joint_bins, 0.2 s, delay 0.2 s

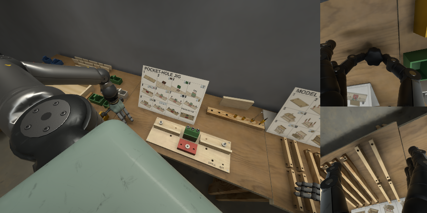R joints 101 59 -125 90 -65 6 31, 519 -431 122, 0 0 -100, 0 100 0, 126, tips 0 -75 145, 23 74 147, 0 74 147, -23 74 147. L joints 92 102 -124 112 -60 -12 9, 266 539 56, 0 0 -100, -4 100 0, 30, tips 0 25 145, 23 -78 145, 0 -22 146, -23 -84 143. Torso joints 854. Base. Head 42 53. Camera 109 50 733, 45 40 -80, 67 -75 0

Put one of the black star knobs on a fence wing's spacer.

128 128 128 128 128 128 128 255 128 128 128 128 128 128 128 128 128 128 128 128 127 105 134 123 125 132 150 31 128 128 128 128 128 128 128 128 128 128 128 128 128 128 128 128 128 128
